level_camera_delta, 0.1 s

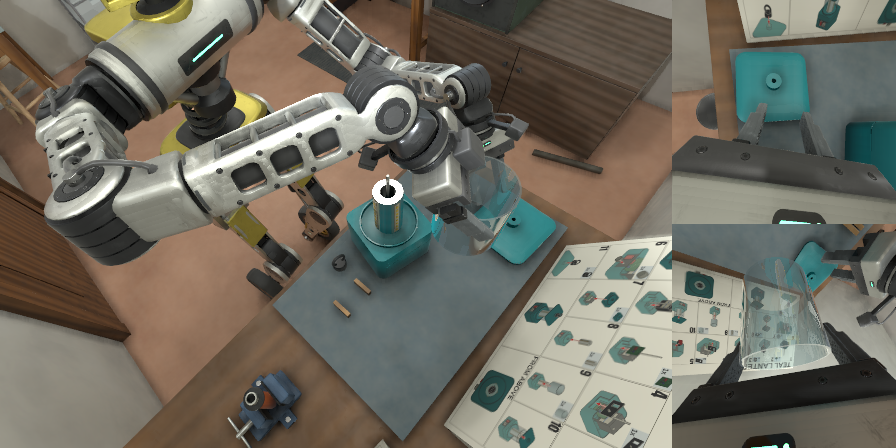R 133 423 257, 60 80 -6, 10 0 99, 100. L 214 621 385, 26 82 -52, -90 0 -44, 47. Base. Camera 707, -12 87 47, 99 14 0

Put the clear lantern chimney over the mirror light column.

R475455511500491500495 L500500500 B500500500
